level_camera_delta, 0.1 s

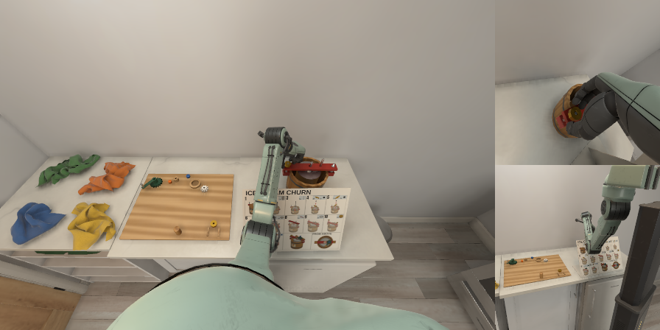R 191 665 600, 0 100 0, 82 0 57, 42, tips 20 26 149, 31 86 150, 8 87 150, -13 48 80. Base. Head -25 49. Camera 872, 0 75 66, 100 0 0

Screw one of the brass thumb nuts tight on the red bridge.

R500501500500500500490t500505500i500495500m500494500r500500500 B500500500 E500500
